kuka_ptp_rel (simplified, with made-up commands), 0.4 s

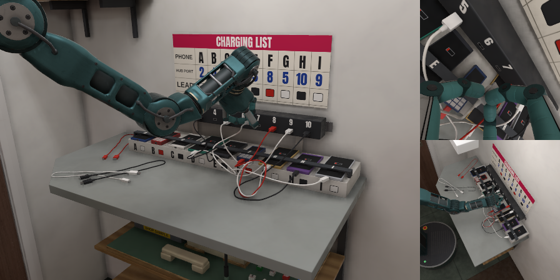R joints 7 45 74 42 -108 46, 697 26 159, 64 15 -75, 54 -78 31, 8, tips 0 -17 137, 2 1 133, -15 9 137. Torso joints 694. Base. Camera -91 -786 491, 58 75 -33, 78 -62 -3

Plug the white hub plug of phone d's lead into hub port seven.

PTP_REL {A1 0.87, A2 2.33, A3 -8.72, A4 0.69, A5 3.07, A6 -13.17}
GRIP(0.0)
SET_thumb({thumb_x 0.0, thumb_y 0.4, thumb_z -0.9})
SET_index({index_x -1.0, index_y 0.6, index_z -0.9})
SET_middle({middle_x -1.6, middle_y -1.5, middle_z -0.3})
